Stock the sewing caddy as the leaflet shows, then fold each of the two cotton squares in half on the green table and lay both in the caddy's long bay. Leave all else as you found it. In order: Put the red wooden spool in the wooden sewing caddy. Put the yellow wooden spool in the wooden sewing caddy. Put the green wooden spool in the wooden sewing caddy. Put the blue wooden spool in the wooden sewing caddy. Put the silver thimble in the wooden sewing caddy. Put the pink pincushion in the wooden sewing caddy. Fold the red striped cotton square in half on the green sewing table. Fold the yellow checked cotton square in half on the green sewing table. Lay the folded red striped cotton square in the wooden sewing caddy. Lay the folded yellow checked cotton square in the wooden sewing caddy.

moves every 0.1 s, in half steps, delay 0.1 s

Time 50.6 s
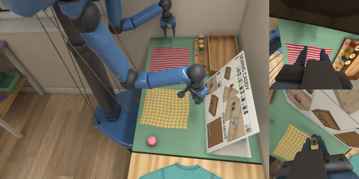C552 R545730402512599508561500421027e463694414 L523736535510599498598490485045e440697525

R525498606
R526498607
R526500607
R525502606
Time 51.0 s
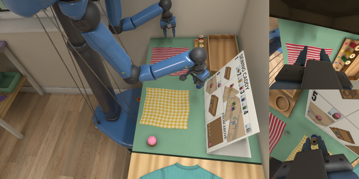C552 R551730426512599508561500421027e466693420 L523736535510599498598490485045e440697525

R526500605
R526500605
R525502606
R526504607
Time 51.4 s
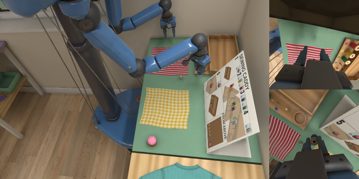C552 R556730450511599508561500421027e472691427 L523736535510599498598490485045e440697525

R525504606
R525504606
R525504606
R526504605
